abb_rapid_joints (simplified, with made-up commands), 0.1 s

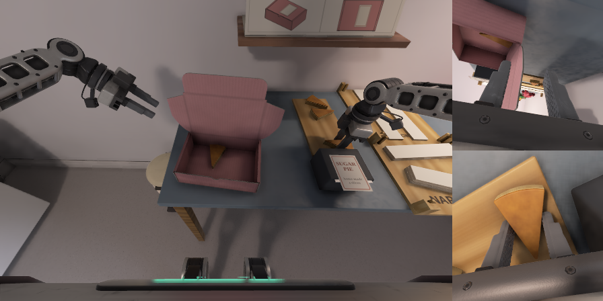R joints 84 55 -109 72 94 -66 -59, 493 -402 28, 0 0 -100, -96 26 0, 35. L joints 74 52 -77 71 124 -74 -78, 524 224 159, 1 -70 -71, 100 2 0, 42. Torso joints 405. Base. Head 0 53. Camera 114 0 489, 60 0 -80, 0 -100 0
T_ROB_R: MoveAbsJ [83.6,55.3,-108.6,71.6,94.4,-66.1,-58.8], v10, fine, tool0;
T_ROB_R: g_MoveTo 35.3;
T_ROB_L: MoveAbsJ [73.9,51.8,-77.3,71.4,124.2,-73.9,-77.8], v10, fine, tool0;
T_ROB_L: g_MoveTo 41.6;
Set_torso [404.6];
Set_base [0.0,0.0,0.0];
Set_head [-0.1,53.0];

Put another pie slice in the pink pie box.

T_ROB_R: MoveAbsJ [83.8,55.5,-108.5,71.8,94.3,-66.4,-58.7], v10, fine, tool0;
T_ROB_R: g_MoveTo 34.4;
